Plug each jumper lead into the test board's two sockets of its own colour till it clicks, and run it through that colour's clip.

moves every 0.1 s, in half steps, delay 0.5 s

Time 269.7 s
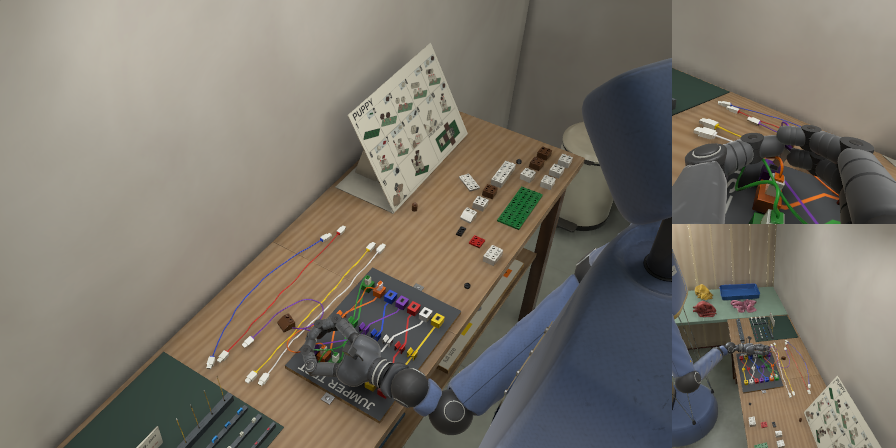C544 R483847517422513561554466577000t500489659i515501656m485514661e636806521

hold
hold
hold
hold
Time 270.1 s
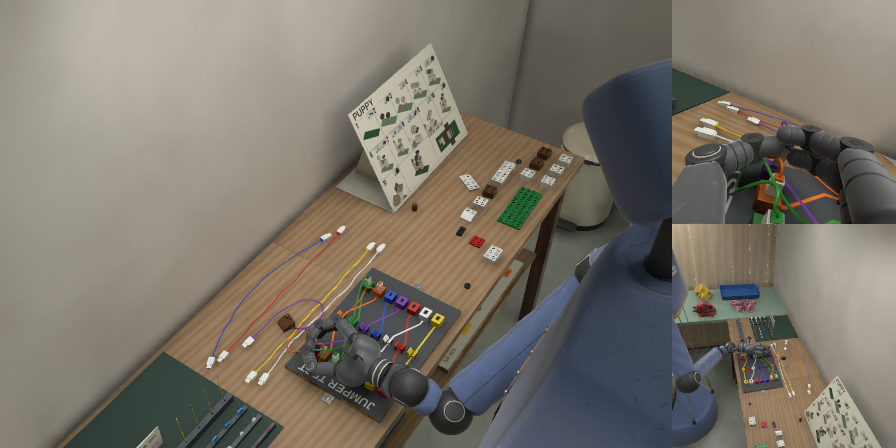C544 R483847517422513561554466577000t500489659i515501656m485514661e636806521

hold
hold
hold
hold
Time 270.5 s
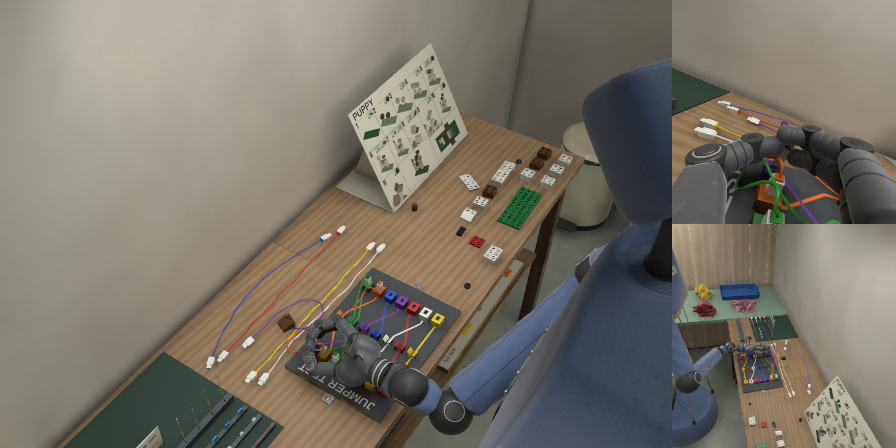C544 R483847517422513561554466577000t500489659i515501656m485514661e636806521

hold
hold
hold
hold
